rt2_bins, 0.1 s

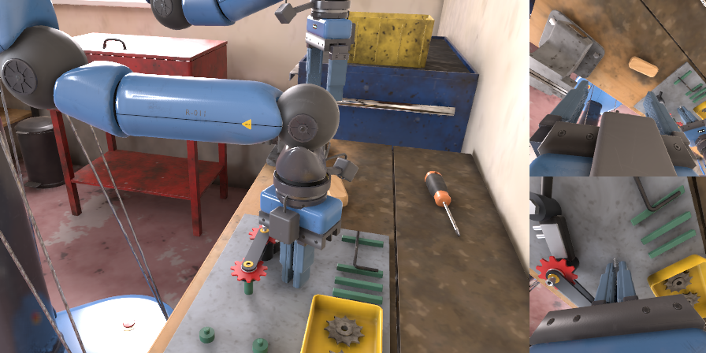R 523 -278 826, 0 0 -100, 82 -57 0, 8. L 575 47 1002, 0 0 -100, 29 -96 0, 94. Base. Camera 491 -740 1202, -3 89 -45, 100 4 2

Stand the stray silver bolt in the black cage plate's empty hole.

0 128 128 134 128 128 135 236 128 128 128 128 128 128 0 128 128 128
